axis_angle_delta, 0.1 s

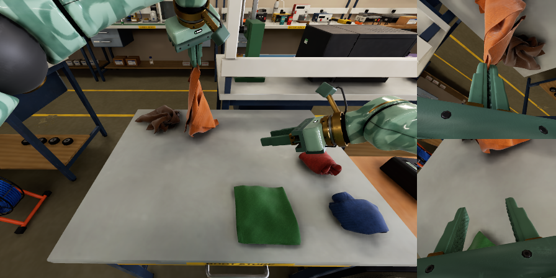R 508 -167 982, 46 66 -59, 70 -68 -21, 50. L 672 36 1124, 50 2 -86, -43 87 -23, 2. Base. Head 0 43. Camera 197 0 1269, 73 0 -68, 0 -100 0

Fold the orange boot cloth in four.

right position: -0.1 0.1 0.3; rotation: 0.25 -0.63 0.73 4.7
left position: -2.3 -0.1 3.2; rotation: -0.38 0.49 0.79 7.9; gripper: 0.0
base: 0.0 0.0 0.0
